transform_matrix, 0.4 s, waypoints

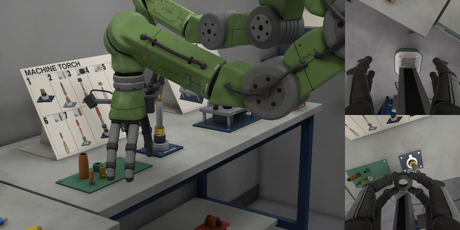R 494 -500 1016, 0 0 -100, -63 -78 -1, 19, tips 20 -15 146, 18 20 146, -18 19 146, -18 -16 145. L 375 100 987, 0 0 -100, 0 -100 0, 126, tips 18 74 147, 18 -74 147, -18 -74 147, -18 74 147. Base. Camera 64 1147 1363, 20 -95 -25, -98 -21 -1
right matrix: 0.779 -0.627 0.005 0.494 -0.627 -0.779 0.005 -0.500 0.001 -0.006 -1.000 1.016; gripper: 0.019; thumb: 0.020 -0.015 0.146; index: 0.018 0.020 0.146; middle: -0.018 0.019 0.146; ring: -0.018 -0.016 0.145
left matrix: 1.000 0.000 -0.002 0.375 0.000 -1.000 0.000 0.100 -0.002 0.000 -1.000 0.987; gripper: 0.126; thumb: 0.018 0.074 0.147; index: 0.018 -0.074 0.147; middle: -0.018 -0.074 0.147; ring: -0.018 0.074 0.147
base: 0.000 0.000 0.000

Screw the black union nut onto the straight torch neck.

right matrix: 0.859 -0.512 0.001 0.470 -0.512 -0.859 0.004 -0.544 -0.001 -0.004 -1.000 0.995; gripper: 0.005; thumb: 0.018 -0.003 0.141; index: 0.019 0.004 0.140; middle: -0.017 0.003 0.140; ring: -0.017 -0.002 0.140
left matrix: 1.000 0.000 -0.002 0.375 0.000 -1.000 -0.001 0.100 -0.002 0.001 -1.000 0.987
